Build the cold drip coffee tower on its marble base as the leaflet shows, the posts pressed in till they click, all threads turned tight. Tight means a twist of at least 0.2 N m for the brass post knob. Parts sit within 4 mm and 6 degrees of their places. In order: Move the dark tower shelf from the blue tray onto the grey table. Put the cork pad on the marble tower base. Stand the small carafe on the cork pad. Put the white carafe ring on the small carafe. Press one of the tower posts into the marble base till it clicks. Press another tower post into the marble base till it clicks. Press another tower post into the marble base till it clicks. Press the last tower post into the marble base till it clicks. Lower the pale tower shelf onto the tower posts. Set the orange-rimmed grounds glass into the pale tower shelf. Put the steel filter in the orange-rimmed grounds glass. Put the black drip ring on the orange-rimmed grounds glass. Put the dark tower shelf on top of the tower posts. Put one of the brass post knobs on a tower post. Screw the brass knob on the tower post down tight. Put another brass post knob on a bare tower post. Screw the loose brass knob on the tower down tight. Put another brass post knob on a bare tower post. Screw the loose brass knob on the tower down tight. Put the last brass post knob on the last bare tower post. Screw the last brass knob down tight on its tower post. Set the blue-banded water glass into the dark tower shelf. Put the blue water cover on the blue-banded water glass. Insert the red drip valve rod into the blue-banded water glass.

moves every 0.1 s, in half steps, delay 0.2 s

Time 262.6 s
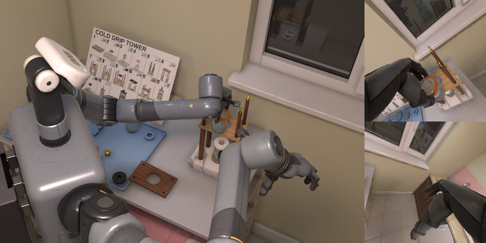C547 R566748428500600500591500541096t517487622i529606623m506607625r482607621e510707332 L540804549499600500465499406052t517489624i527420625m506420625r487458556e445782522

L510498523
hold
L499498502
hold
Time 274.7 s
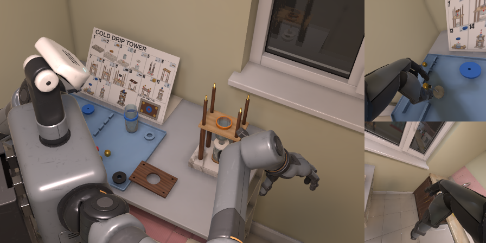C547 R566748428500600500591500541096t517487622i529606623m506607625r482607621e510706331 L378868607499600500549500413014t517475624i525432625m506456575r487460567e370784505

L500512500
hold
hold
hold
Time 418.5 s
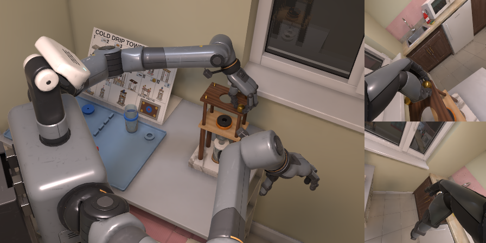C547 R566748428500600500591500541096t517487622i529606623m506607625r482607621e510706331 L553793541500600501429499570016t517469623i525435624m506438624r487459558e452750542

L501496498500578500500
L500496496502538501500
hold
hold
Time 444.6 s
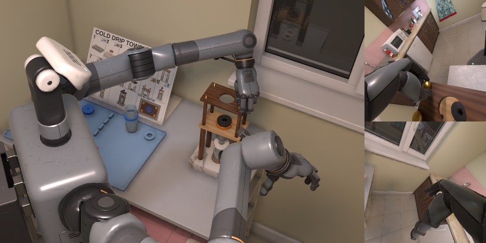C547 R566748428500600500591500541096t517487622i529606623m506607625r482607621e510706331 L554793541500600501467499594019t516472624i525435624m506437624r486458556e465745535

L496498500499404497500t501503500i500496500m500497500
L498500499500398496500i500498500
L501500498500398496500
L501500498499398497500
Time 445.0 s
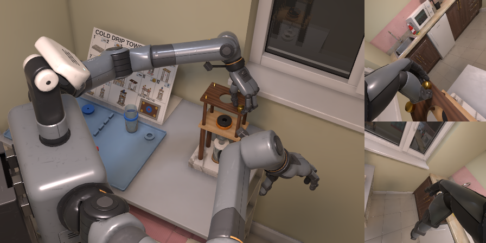C547 R566748428500600500591500541096t517487622i529606623m506607625r482607621e510706331 L553793542499600502411498546026t517474624i526431625m506433624r487458556e446753544

L501498498501396498500
L501498498502396496500
L503500499502396496500
L503500499501396498500
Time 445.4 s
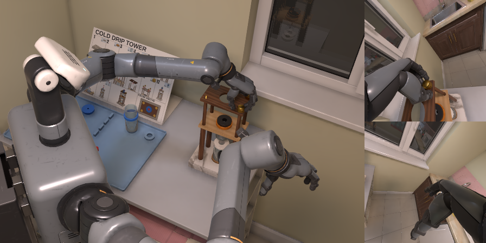C547 R566748428500600500591500541096t517487622i529606623m506607625r482607621e510706331 L553793541499600501404499472026t517475624i526431625m506433624r487458556e441758544

L503498499501396498500r500500501
L503500497503396499500m500499500r500501504e572508451
L503498497503396499500r500501505
L501496498503412499500r500500506
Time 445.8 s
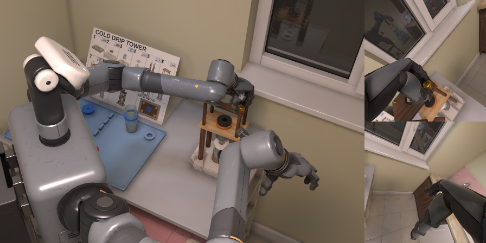C547 R566748428500600500591500541096t517487622i529606623m506607625r482607621e510706331 L553793541500600500452500413026t517475624i526431625m506432624r487458557e453763535

L501498498502452501500r500501506
Lr500501505
hold
hold
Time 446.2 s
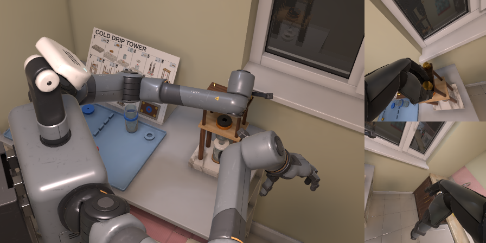C547 R566748428500600500591500541096t517487622i529606623m506607625r482607621e510706331 L553793541500600501490500400027t517475624i526431625m506432624r487460564e462762528

hold
Lt500498500i500501500m500501500r500500501
Lt500495500i500505500m500504500
L503500499501504498500
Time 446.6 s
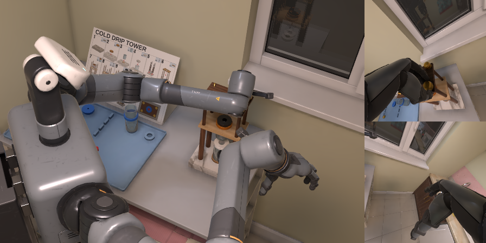C547 R566748428500600500591500541096t517487622i529606623m506607625r482607621e510706331 L553793541500600501490501400027t517475624i525431625m506432624r487460566e462762528

L503500499501506498500t500495500i500505500m500504500
L500500500500508500500t500501500i500499500m500505500
L498500499500518500500t500501500i500499500
L498500499500532500500t500496499i500503500m500500499
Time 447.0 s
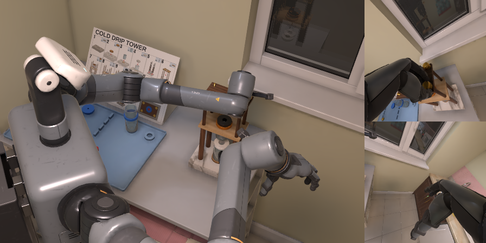C547 R566748428500600500591500541096t517487622i529606623m506607625r482607621e510706331 L554793541500600501487501401019t517471624i525435625m506436624r487460567e462762528

L499500502500558500500t500491498i500506499m500502499r500500498
L500500500500584500500t500493498i500504499m500501499r500500497
L497500501500596500500t500493498i500503499m500503499
L497498501499600502500t501492498i500503499r500500497
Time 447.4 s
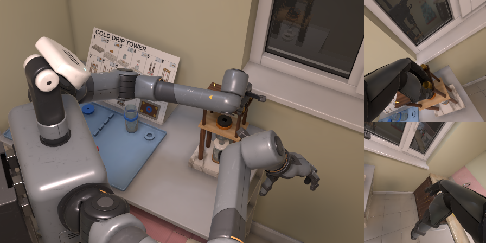C547 R566748428500600501591500541096t517487622i529606623m506607625r482607621e510706331 L554793541500600501447501415018t517471624i525436625m506437624r487460565e452763535

L499498502499600502500t501491498i500505499m500504498r500500497
L499500502500602500500t500491498r500500497
L499498502498602499500t500489497i500506498m500505498r500500497
L499498502499600502500r500500497
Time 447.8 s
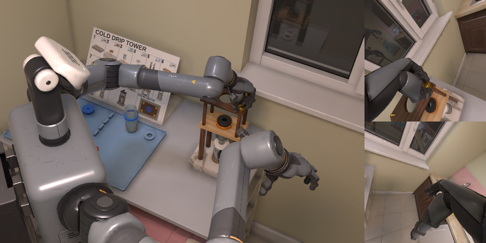C547 R566748428500600500591500541096t517487622i529606623m506607625r482607621e510706331 L553793541499600502406499466017t518470623i525436625m506437624r487460562e441759543

L500498500499600502500
L502498501500602500500r500499498
L502498501498602499500r500499498
L502498501497598501500
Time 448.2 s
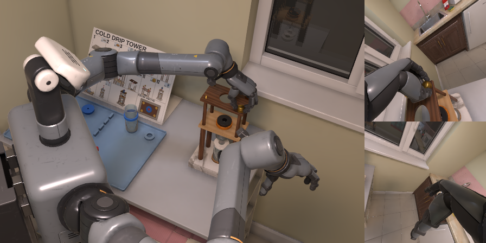C547 R566748428500600500591500541096t517487622i529606623m506607625r482607621e510706331 L553793541499600503408498540016t517470623i525436624m506437624r487460559e446752544

L501496498499566502500
L501496498500528500500r500499499
hold
hold
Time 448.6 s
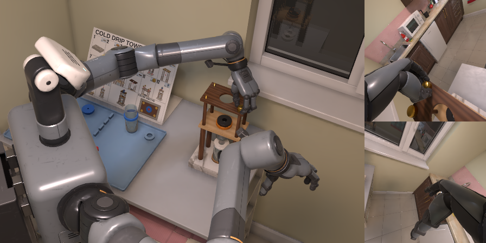C547 R566748428500600500591500541096t517487622i529606623m506607625r482607621e510706331 L553793541500600503445498584017t518470623i525436624m506437624r487459557e458748539

L499496497497494501500t499491498m500504499r500499500
L501496498495482502500t500496499i500502499m500502499
L500496500497446503500t501500500i500499500m500500499r500501500
L498496499499410502500t501501500i500498500m500499500r500501500
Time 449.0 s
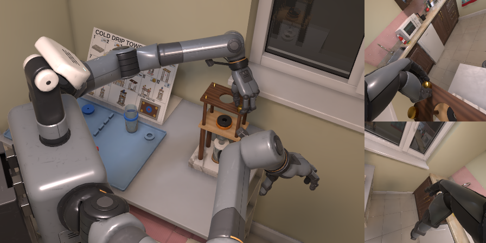C547 R566748428500600500591500541096t517487622i529606623m506607625r482607621e510706331 L553793541500600501441499581017t517470623i525436624m506437624r486458557e457748540

L494498498500396500500t501501500i500498500m500497500e421538524
L494500498501396498500t500502500i500498500e444546505
L498500499501394498500t500504500i500496500m500496500r500500501
L503502499500394500500t500504500i500496500m500496500r500501505
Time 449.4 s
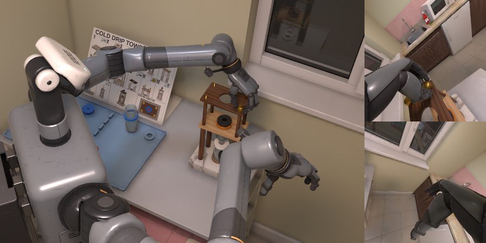C547 R566748428500600500591500541096t517487622i529606623m506607625r482607621e510706331 L553792541499600500405499531021t518472624i525433624m506434624r487458557e443756544

L503502499500392500500t500503500m500496500r500502506
L502504501502390501500i500499500m500498500r500502506
L500502500502390501500t499501500r500500505
L501502498502396501500r500499504e568508456
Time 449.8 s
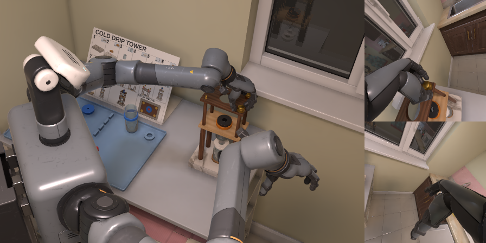C547 R566748428500600500591500541096t517487622i529606623m506607625r482607621e510706331 L553793541500600499417499445030t517476624i526429624m506429624r487460562e445763540

L501504498503432503500
L500506500503474503500
L497506501
hold
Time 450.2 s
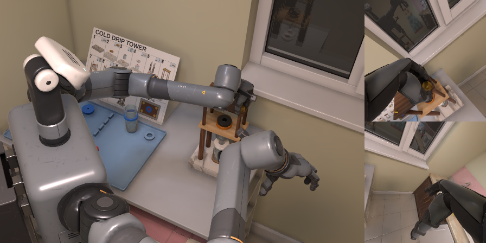C547 R566748428500600500591500541096t517487622i529606623m506607625r482607621e510706331 L554793540500600500454500411030t517476624i526429624m506429624r487459566e454764533

hold
hold
hold
L502502501
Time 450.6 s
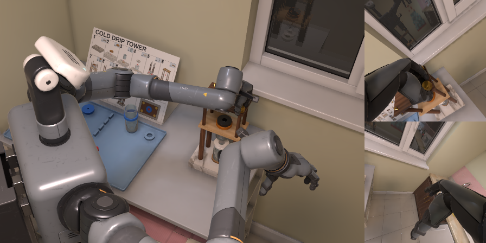C547 R566748428500600500591500541096t517487622i529606623m506607625r482607621e510706331 L553793541500600500454500411030t517476624i526429624m506429624r487459566e454764533

L500504500
hold
L500506500
L500500500
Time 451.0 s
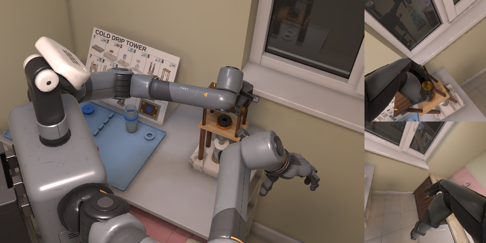C547 R566748428500600500591500541096t517487622i529606623m506607625r482607621e510706331 L553793541500600500454500411030t517476624i526429624m506429624r487459566e454764533

L500500500
hold
hold
hold
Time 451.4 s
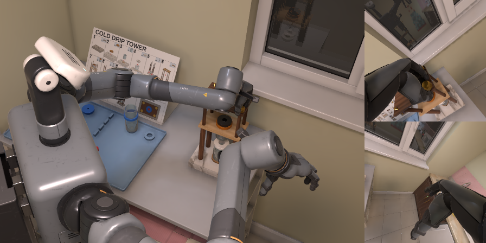C547 R566748428500600500591500541096t517487622i529606623m506607625r482607621e510706331 L553793541500600500454500411030t517476624i526430624m506429624r487459566e454764533

hold
L500498500t500495500i500504500m500504500
L500496500
L502496501500502500500t500495500i500504500m500504500
L500498500t500496500i500504500m500504500
L500500500500502500500t500499500i500504500m500504500
L500500500500502500500t500501500i500502500m500504500
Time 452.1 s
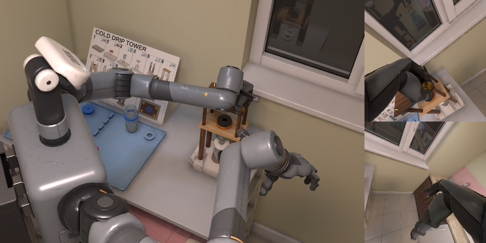C547 R566748428500600500591500541096t517487622i529606623m506607625r482607621e510706331 L554793541499600500453500412021t517472624i525434624m506434624r487459566e454764533

L500500500500506500500i500499500m500504501
L498500499500512500500t501491498i500504499m500502499
L498500499500528500500t502477493i499511497m500508496r500500498
L498500499500546500500t503475491i499513496m500510495r500500497
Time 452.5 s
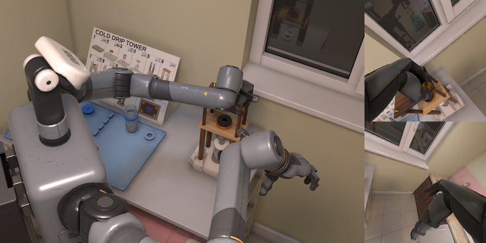C547 R566748428500600500591500541096t517487622i529606623m506607625r482607621e510706331 L554793541499600500450500413020t516473624i525434625m506437625r487459566e453764534

L497498501501554498500t503474491i499513496m500511495
L499498502501554498500t503472489i499515495m500513494r500500497
L500496500500554500500t503469486i499517494m500514493r500500497
L500496500498554499500t504465483i498519493m500516492
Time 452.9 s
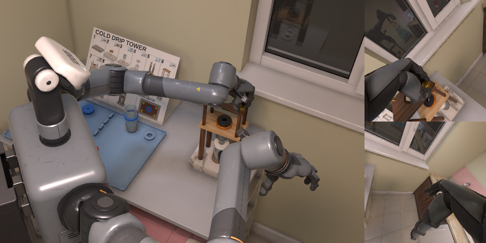C547 R566748428500600500591500541096t517487622i529606623m506607625r482607621e510706331 L553793541500600501424500435015t517468623i525436624m506438624r487459564e446763539

L500496500498556499500t504464482i498520492m500517491r500500497e476480522
L500496500500552500500
L500496500500532500500r500499497
hold
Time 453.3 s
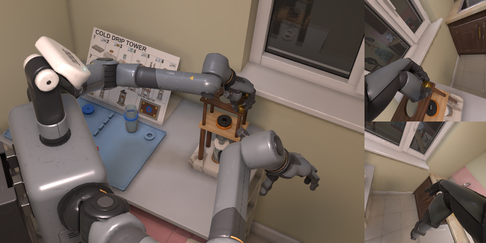C547 R566748428500600500591500541096t517487622i529606623m506607625r482607621e510706331 L553793541500600501404500471014t517468623i525437624m506438624r487459560e441760543

hold
L501496498499512502500r500499498
L499496497499526502500
L499496497500540500500
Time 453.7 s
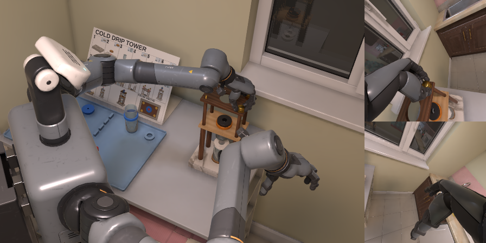C547 R566748428500600500591500541096t517487622i529606623m506607625r482607621e510706331 L553793541500600501401500483014t517468623i525437624m506438624r487458557e441759544

L499496497500550500500
L499496497499554502500t504467484i499518493m500516492r500499500
L499496497499556502500t502473489i499515495m500513495
L500498496499556502500t503470486i499517493m500514493
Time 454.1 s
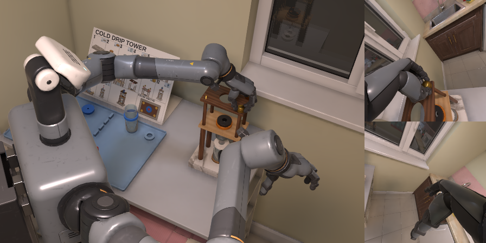C547 R566748429500600500591500541096t517487622i529606623m506607625r482607621e510706331 L553793541500600501401500517014t517468623i525436624m506438624r486457556e441756545

L500498496499552502500t502466484i498520493m500516493
L498498495499534502500t502464482i498521492m500516492
hold
hold
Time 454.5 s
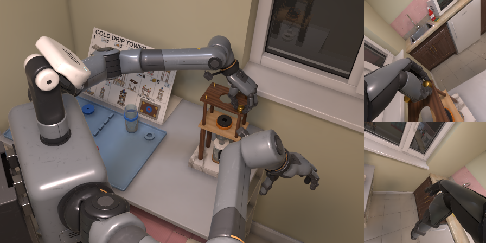C547 R566748429500600500591500541096t517487622i529606623m506607625r482607621e510706331 L553793541500600501413500549014t520468623i525436624m506439624r486457556e446753544

Lt500465482
L499498493499504502500
L499496493499514502500
L499496493499522502500
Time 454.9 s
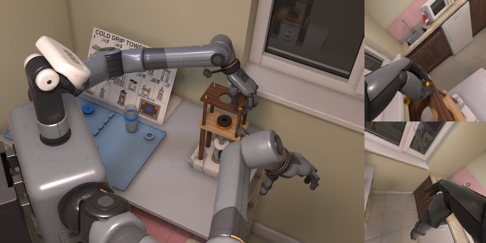C547 R566748429500600500591500541096t517487622i529606623m506607625r482607621e510706331 L553793542500600501414500550013t519467623i525436624m506438624r486457556e446753544

L499496493499516502500
hold
hold
L497498497500500500500t499465483
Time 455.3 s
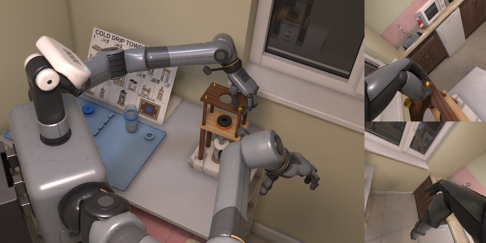C547 R566748429500600500591500541096t517487622i529606623m506607625r482607621e510706331 L553793542500600500419500558013t520467623i525436625m506439624r486457556e448753543

hold
hold
L500498496
L499498497500500500500
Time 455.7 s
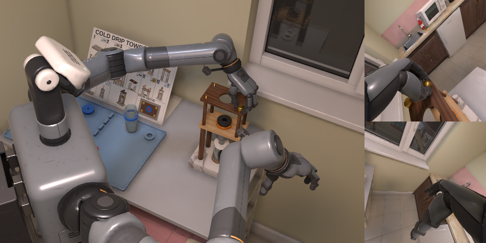C547 R566748428500600500591500541096t517487622i529606623m506607625r482607621e510706331 L553793542501600500418501558013t519467623i525436625m506439624r486457556e448753543

Lt498465483
hold
hold
L501500498500500500500
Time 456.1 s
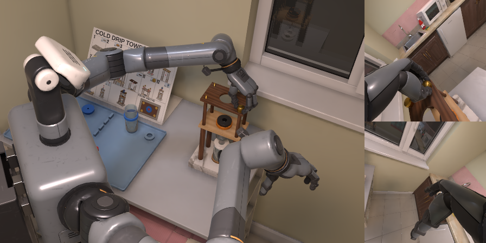C547 R566748428500600500591500541096t517487622i529606623m506607625r482607621e510706331 L553793542502600500418501557013t519467623i525436624m506438624r486457556e447753544

hold
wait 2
Lt498466483
Lt498480492i499512496m500509496
Lt500498500i500501500m500501500
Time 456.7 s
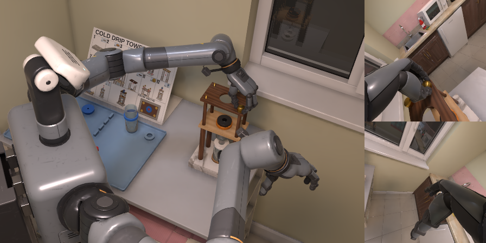C547 R566748428500600500591500541096t517487622i529606623m506607625r482607621e510706331 L553793542502600500417502556014t518468623i525436625m506438624r486457556e447753544

Lt500501500i500499500m500499500
Lt500501500i500498500m500498500
L498500499t499501500i500498500m500497500
Lt499501500i500498500m500497500
Lt499506500i500495500m500494500r500501503
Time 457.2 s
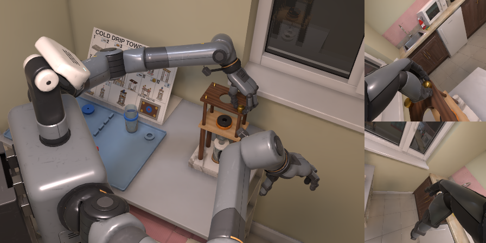C547 R566748428500600500591500541096t517487622i529606623m506607625r482607621e510706331 L553793541502600500418501557020t519471623i525433625m506435624r486457556e447753544

Lt499507500i500497500m500494500r500503506
Lt498507500i500499500m500496500r500503506
Lt499502500m500499500r500502507
L500496500
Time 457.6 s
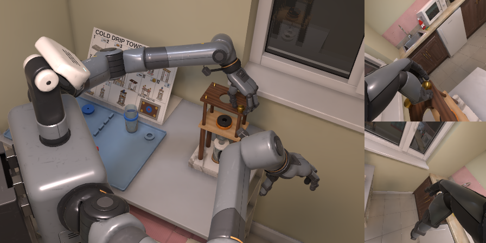C547 R566748428500600500591500541096t517487622i529606623m506607625r482607621e510706331 L553793541502600500418501557030t517477623i526430625m506430624r487459561e447753544

L500490496501504503500
L498478495500506504500t500499500r500500502
L500464496501502503500
L495452502502498501500
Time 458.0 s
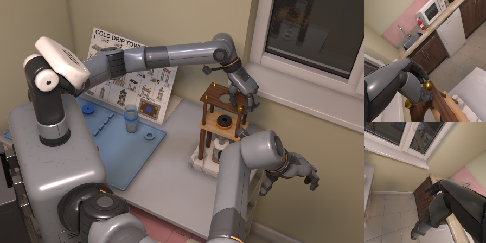C547 R566748428500600500591500541096t517487622i529606623m506607625r482607621e510706331 L553791541500600500419500559029t517477623i526431625m506430624r487460566e448752544

L483448506500496500500
L464454513500492500500
L443472522500488500500
L427488531500486500500
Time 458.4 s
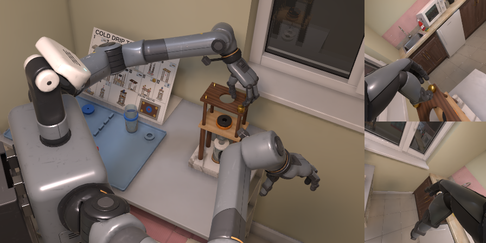C547 R566748428500600500591500541096t517487622i529606623m506607625r482607621e510706331 L550781542500600501417499556029t517476623i526431625m506430624r487460567e445749546

L414502536499484502500
L404510539497484501500
L402514538498484499500e392482516
L404514539500482500500e392470510
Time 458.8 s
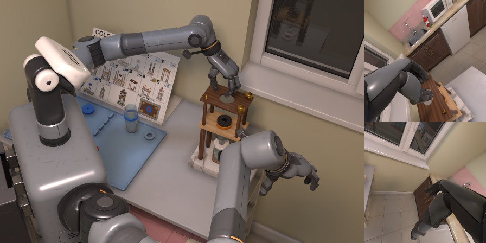C547 R566748428500600500591500541096t517487622i529606623m506607625r482607621e510706331 L531780549500600501411500546029t517476623i526431625m506430624r487460567e424748552

L404514541499482502500
L404514539499484502500
L402514538499484502500
L404514539499484502500
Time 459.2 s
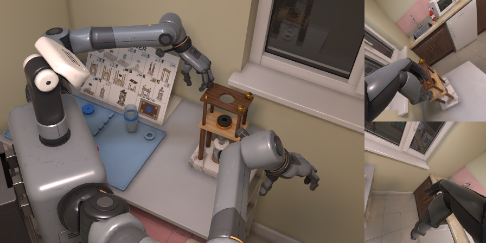C547 R566748428500600500591500541096t517487622i529606623m506607625r482607621e510706331 L507783559500600501405500533029t517476623i526431625m506430624r487460567e401741552

L404514539499484502500
L404514539499484502500e419496467
L404512541499482502500
L401512542499482502500
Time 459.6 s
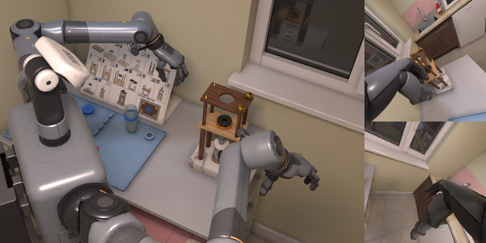C547 R566748428500600501591500541096t517487622i529606623m506607625r482607621e510707331 L489786566500600501403500522029t517476623i526431625m506430624r487460567e381734547

L401514542502482501500
L400516543501482503500e438532446
L401514542499484502500e449520451
L402514540499484502500
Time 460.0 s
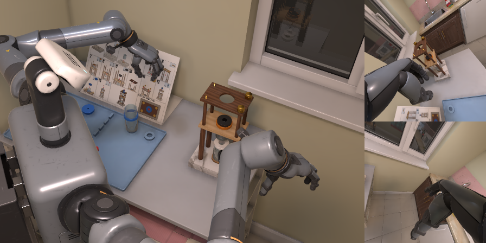C547 R566747428500600500591500541096t517487622i529606623m506607625r482607621e510706331 L465789575500600501400500508029t517476623i526431625m506430624r487460567e366743536

L402518538499482502500
L404520539499482502500
L406528539499482502500
L409536536499484502500
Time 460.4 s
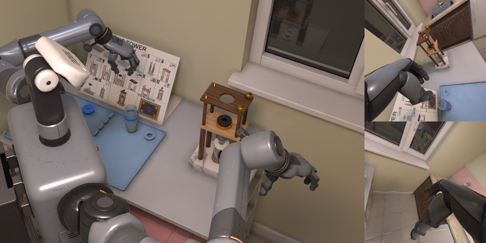C547 R566748428500600500591500541096t517487622i529606623m506607625r482607621e510706331 L444793584500600501400500495029t517476623i526431625m506430624r487460567e356747525

L415542534500484500500
L417548533500484500500e482510469
L417552533502482501500
L418554531502482501500
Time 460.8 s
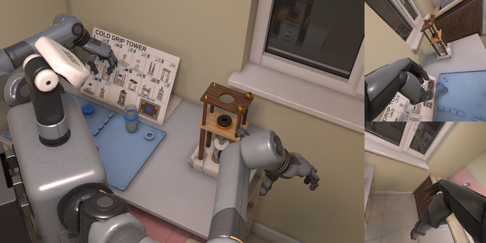C547 R566748428500600500591500541096t517487622i529606623m506607625r482607621e510706331 L425802591500600501402500483029t517476623i526431625m506430624r487460567e352750517

L420554532499484502500
L420554532499484502500
L420554532500484500500
L420554532500484500500
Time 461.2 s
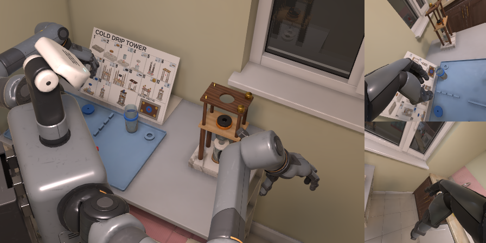C547 R566748428500600500591500541096t517487622i529606623m506607625r482607621e510706331 L407814598499600500405499470029t517476623i526431625m506430624r487460567e351754512

L419554534502484501500
L417554533502482501500
L418554531500482500500e513512510
L420554532500484500500
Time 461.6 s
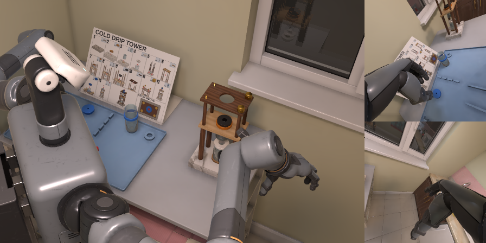C547 R566748428500600500591500541096t517487622i529606623m506607625r482607621e510706331 L391825605500600501409500460029t517476623i526431625m506430624r487460567e353759512

L420552532502484501500
L425550530501484503500
L435544527501486503500
L450534521502490501500
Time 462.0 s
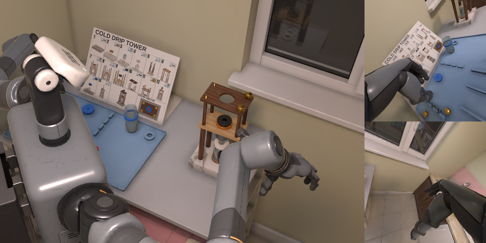C547 R566748428500600500591500541096t517487622i529606623m506607625r482607621e510706331 L374836612500600500414500449029t517476623i526431625m506430624r487460567e358762517

L468520515502494501500
L482510508499496502500
L492504503
hold
